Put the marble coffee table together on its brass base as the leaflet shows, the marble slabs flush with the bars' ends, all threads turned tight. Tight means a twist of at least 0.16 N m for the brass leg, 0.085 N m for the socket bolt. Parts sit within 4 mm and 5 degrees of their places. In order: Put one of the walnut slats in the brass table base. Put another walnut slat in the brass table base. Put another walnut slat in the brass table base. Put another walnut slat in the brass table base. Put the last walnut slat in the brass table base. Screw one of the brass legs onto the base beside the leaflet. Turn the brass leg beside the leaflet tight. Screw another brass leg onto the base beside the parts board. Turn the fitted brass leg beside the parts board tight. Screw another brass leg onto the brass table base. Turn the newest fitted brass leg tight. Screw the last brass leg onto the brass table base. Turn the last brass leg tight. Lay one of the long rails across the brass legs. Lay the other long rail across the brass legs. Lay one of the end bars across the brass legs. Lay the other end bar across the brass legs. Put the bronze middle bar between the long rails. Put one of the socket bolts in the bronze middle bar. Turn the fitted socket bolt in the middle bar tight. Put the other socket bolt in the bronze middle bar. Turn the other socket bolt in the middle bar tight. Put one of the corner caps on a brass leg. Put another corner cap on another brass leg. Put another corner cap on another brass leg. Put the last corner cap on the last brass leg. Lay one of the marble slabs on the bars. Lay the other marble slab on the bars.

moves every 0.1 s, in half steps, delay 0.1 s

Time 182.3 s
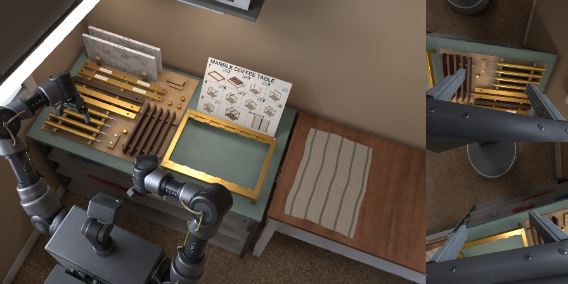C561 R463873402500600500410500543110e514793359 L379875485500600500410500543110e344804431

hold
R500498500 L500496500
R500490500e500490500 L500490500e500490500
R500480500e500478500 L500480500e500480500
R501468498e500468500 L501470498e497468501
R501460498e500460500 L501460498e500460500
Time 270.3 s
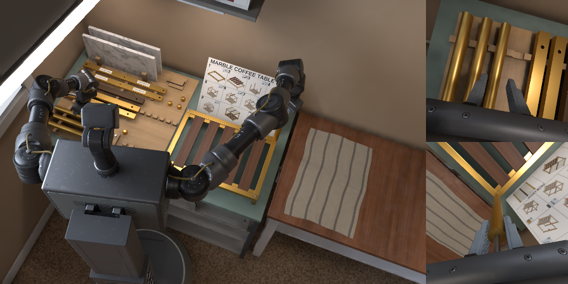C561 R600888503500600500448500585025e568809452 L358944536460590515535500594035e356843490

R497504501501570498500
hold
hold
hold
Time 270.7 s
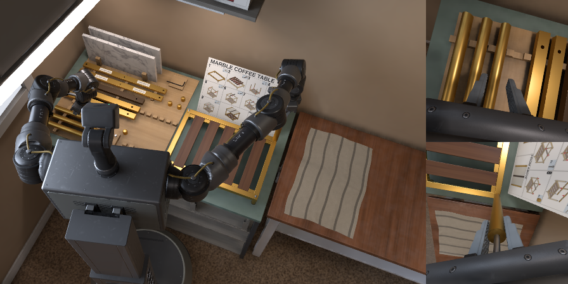C561 R600889503500600500496500600025e568811453 L358944536460590515535500594035e356842490

R497506501500496500510
R497506501500486500500
R497506501500450500500e504494495
R499504502498412499500
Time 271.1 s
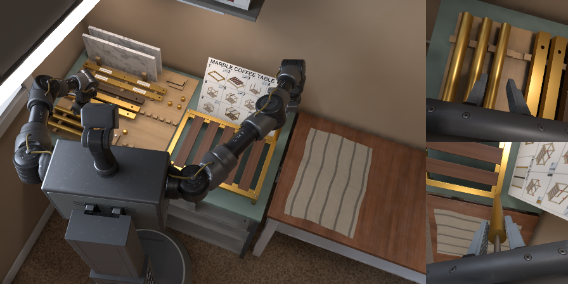C561 R599889504500600500482500598035e568811453 L357944536460590515535500594035e356842490

R502500501498390499500
R500500500500386500500e505478491
R501498498500388500500
R501498498500388500500
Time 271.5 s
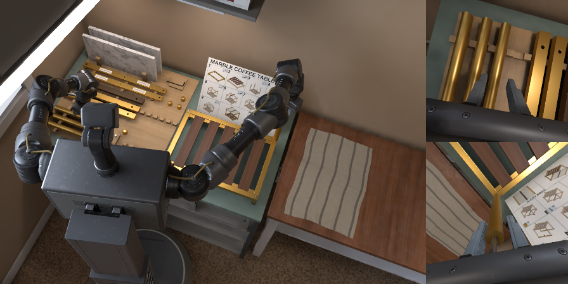C561 R599889504501600499424501565035e568809452 L358944536460590515535500594035e356842490

R500498500500388500500
R500500500500388500500
R500500500500386500500e501496498
R500500500500386500500
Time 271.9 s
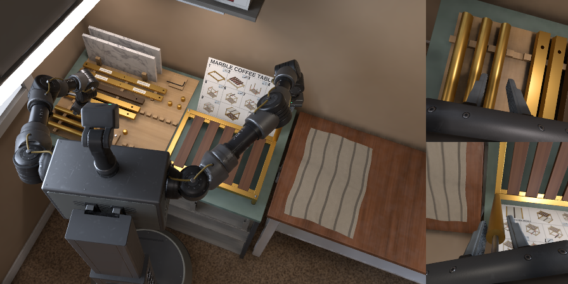C561 R599889504501600500400501491035e569805451 L358944536460590515535500594035e356842490

R501500498500386500500e500506500
R501498498498386499500
R500500500500386500500e500504500
R497500501500386500500
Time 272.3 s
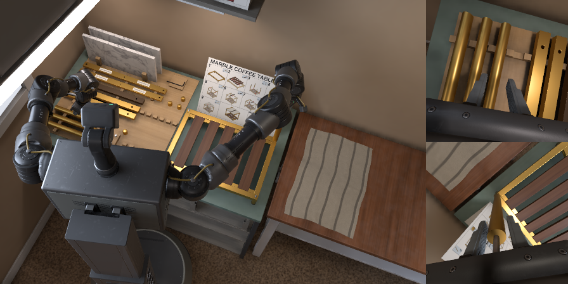C561 R600889504501600500437501423035e570805450 L358944536460590515535500594035e356842490

R500500500500386500500e503500497
R500498500500386500500e503504499
R500500500500386500500
R501500498498386499500e500498500
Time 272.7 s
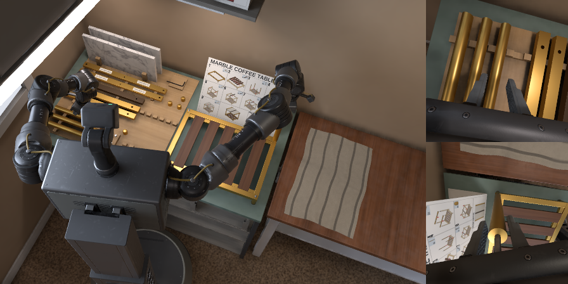C561 R599889504500600501521501402035e570805450 L358944536460590515535500594035e356842490

R500500500498386499500e499500502
R498500499500386500500e500502500
R500498500500384500500e503504499
R500498500500386500500
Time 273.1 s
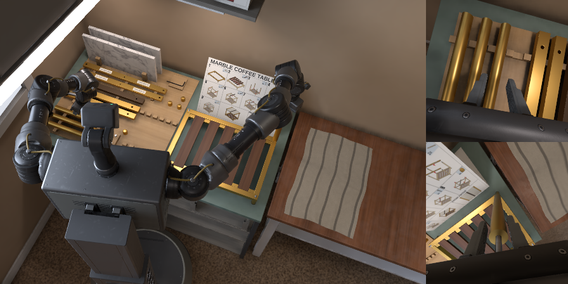C561 R599889504500600500579500439035e570805450 L357944536460590515535500594035e356842490

R500500500500388500500e494500505
R498500499500386500500e494504505
R498500499500386500500
R501500498500386500500e500504500
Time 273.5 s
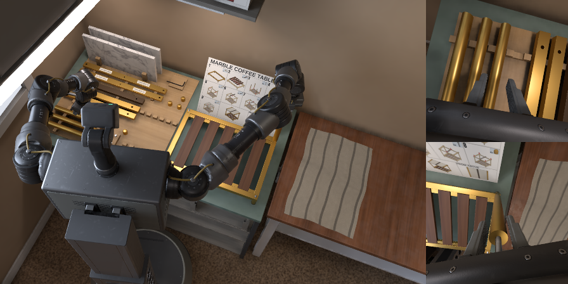C561 R599889504500600500599500514035e569805450 L358944536460590515535500594035e356842490

R501500498498386499500
R501500498498388499500e497498503
R499498502500386500500
R500500500500394500482
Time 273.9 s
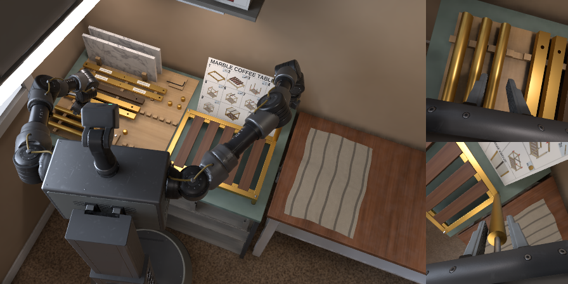C561 R599889504500600500550500586035e569804450 L358944536460590515535500594035e356842490

R498500499500428500500
R499500497500472500500
R500498500500534500500
R499498502500584500500
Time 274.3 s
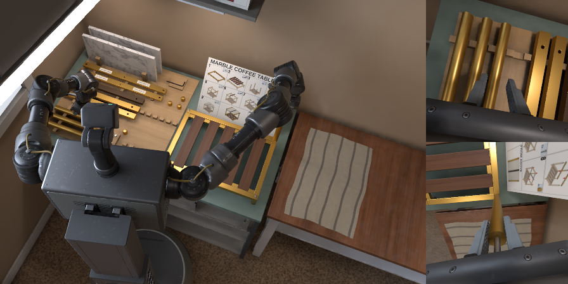C561 R599889504500600500529500596026e569803450 L358944536460590515535500594035e356842490

R500498500500612500500
R500498500502614501500
R500498500502614501500
R500498500502614501500
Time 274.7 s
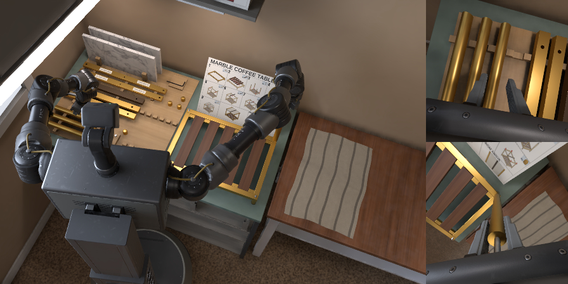C561 R600889504500600500583500556026e569806451 L358944536460590515535500594035e356842490

R498498499502616501500
R498498499502616501500e503506497
R498498499503614499500
R496498499503616499500e505498491
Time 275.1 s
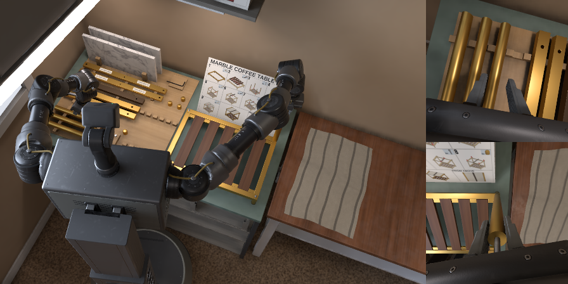C561 R600890504500600500598500478026e569809452 L358944536460590515535500594035e356842490

R496498499503614499500e505496491
R496498499502616501500e502496494
R496498499500614500500
R496498501501614498500e503496499
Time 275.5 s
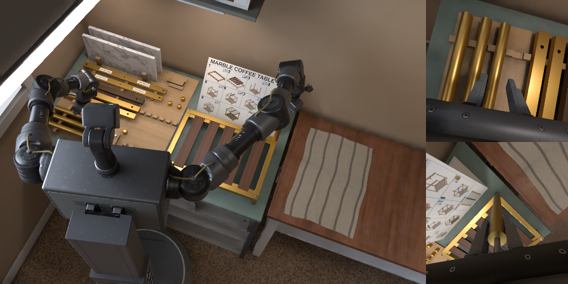C561 R600890504500600500542500409026e569809452 L358944536460590515535500594035e356843490

R496498501501614498500
R496498501501614498500e505496497
R496498501502614501500
R495498503502614501500e503496497
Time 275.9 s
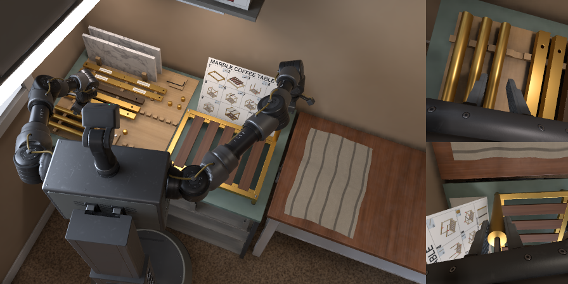C561 R600890503501600500474500403026e569809451 L358944536460590515535500594035e356843490

R495498503503616499500
R495498503503616499500e501498496
R495498503503614499500e499498502
R496498505503614499500e498496499
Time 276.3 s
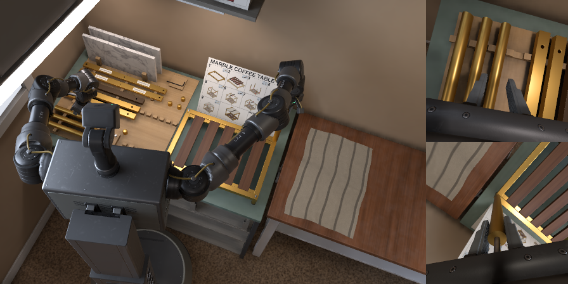C561 R600890503501600499412500453026e569810451 L358944536460590515535500594035e356843490

R496498505503614499500e496496499
R496498505503614499500e499498497
R498498506501612498500e499494502
R498498506501614498500
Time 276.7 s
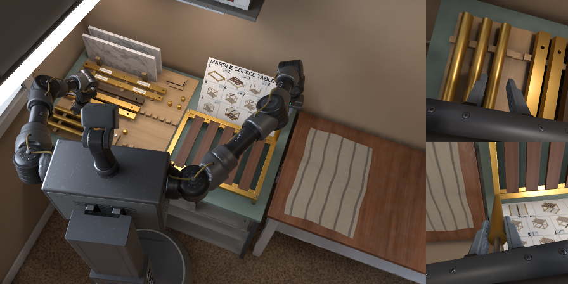C561 R600890503500600499408500540026e569809452 L358944536460590515535500594035e356842490

R499500504501614498500e499500502
R499498504501614498500
R499498504501614498500
R501498504501606498500
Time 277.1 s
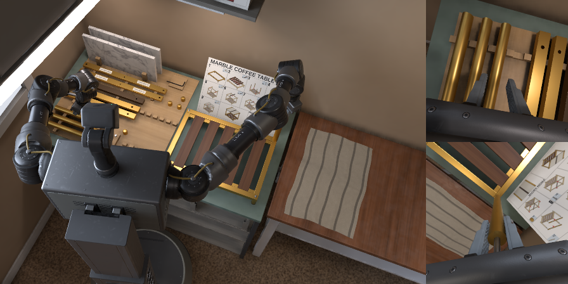C561 R599890503500600499456500590026e568810452 L358944536460590515535500594035e356843490

R501498503501570498500
hold
hold
hold
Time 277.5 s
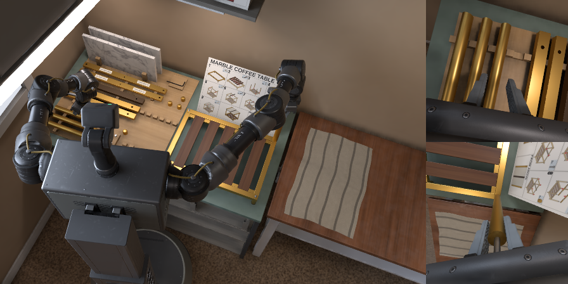C561 R599890503500600500496500600026e567812453 L357944536460590515535500594035e356842490

R499498502501496498510
R499498502501486498500
R501498503501448498500e504490495
R501498503499410497500
R500500500498392499500
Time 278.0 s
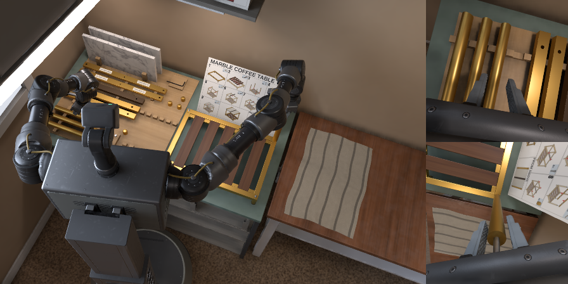C561 R599890504500600500482500598036e568811453 L358944536460590515535500594035e356842490

R498500499500386500500e505478489
R501500498500386500500
R501500496500386500500
R501500498500386500500
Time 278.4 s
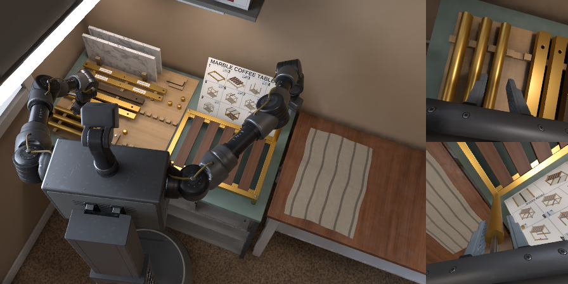C561 R599890504501600500413501549036e569807451 L358944536460590515535500594035e356842490

R500500500498386499500
R499498502498386499500e497492501
R499498502500386500500e497502501
R500498500500386500500
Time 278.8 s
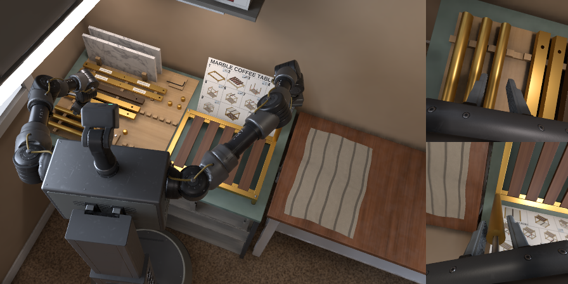C561 R599890504501600500402501481036e569805451 L358944536460590515535500594035e356842490

R501500498500386500500e503502497
R501500498500384500500
R500500500500386500500e500502500
R500500500498388499500
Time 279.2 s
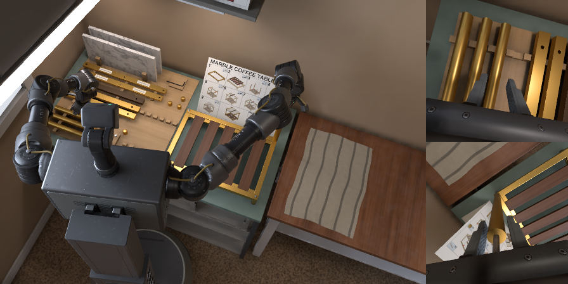C561 R600890504501600500445501416036e570805450 L358944536460590515535500594035e356842490

R498500499498386499500e499506502
R500498500500386500500
R500500500500386500500e500504500
R500500500500386500500
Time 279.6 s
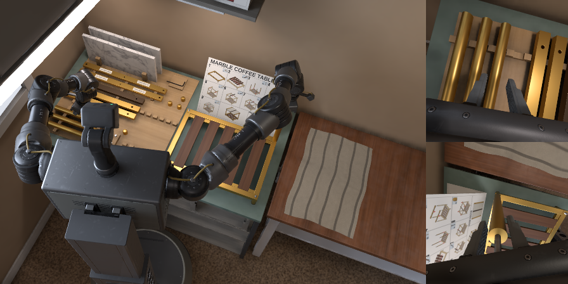C561 R599890504501600500522500402036e570805450 L358945536460590515535500594035e356843490

R498500499500386500500e500502500
R500498500500386500500e500502500
R500500500500386500500e497506503
R501500498498386499500
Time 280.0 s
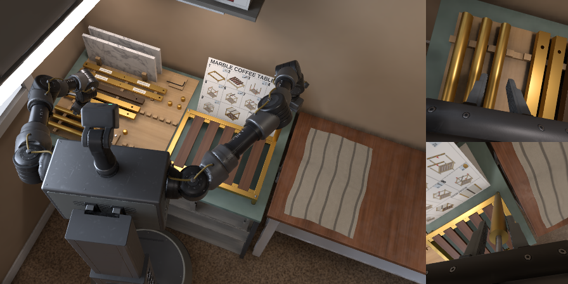C561 R599890504500600501590500456036e570805450 L358944536460590515535500594035e356843490

R498500499498386499500e499500502
R498498499500386500500e500502500
R500500500499386502500e499502502
R501500498500388500500e497500501
